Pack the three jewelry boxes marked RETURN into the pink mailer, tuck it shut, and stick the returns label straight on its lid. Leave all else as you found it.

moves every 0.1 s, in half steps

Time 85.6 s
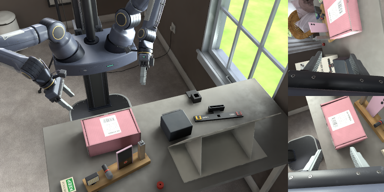C545 R422736476550586503506500400070e327696517 L499739508491564424507577564070e527641598

done
